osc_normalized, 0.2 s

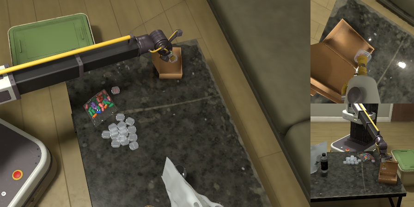R 614 803 125, 25 35 -90, 97 -11 23, 0. Camera 917 -32 1359, -19 42 -89, 88 47 4

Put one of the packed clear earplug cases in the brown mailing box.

[-0.069, 0.264, -0.102, -0.058, 0.041, 0.049, 1.00]
